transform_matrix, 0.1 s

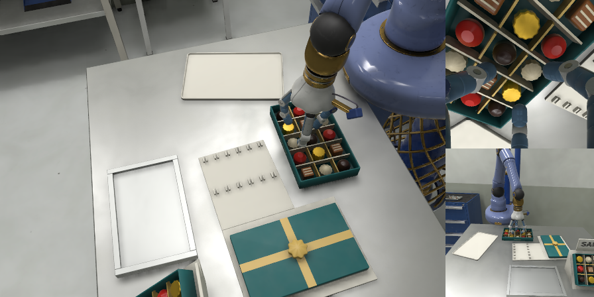R 383 219 957, 10 0 -100, 97 24 10, 54, tips 0 -35 147, 30 17 147, -30 17 147. Camera 581 743 1657, -2 -58 -82, -99 12 -6
matrix: -0.237 0.966 0.098 0.383 0.971 0.238 0.004 0.219 -0.020 0.097 -0.995 0.957; gripper: 0.054; thumb: 0.000 -0.035 0.147; index: 0.030 0.017 0.147; middle: -0.030 0.017 0.147

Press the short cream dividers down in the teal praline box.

matrix: -0.169 0.973 0.154 0.391 0.986 0.169 0.016 0.262 -0.010 0.155 -0.988 0.957; index: 0.031 0.018 0.147; middle: -0.030 0.017 0.146
